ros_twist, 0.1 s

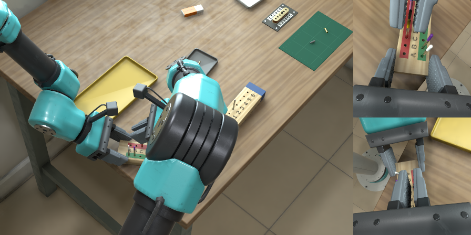R 582 28 879, -32 63 -71, 89 45 -1, 9. L 551 58 826, 37 -73 -57, -89 -45 -1, 50. Camera -20 -405 2002, 50 28 -82, 55 -83 5

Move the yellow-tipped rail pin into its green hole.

right_twist: {linear: {x: 0.000, y: 0.000, z: 0.000}, angular: {x: 0.00, y: 0.00, z: 0.00}}
right_gripper: {position: 0.000}
left_twist: {linear: {x: 0.000, y: 0.000, z: 0.000}, angular: {x: 0.00, y: 0.00, z: 0.00}}
left_gripper: {position: 0.040}
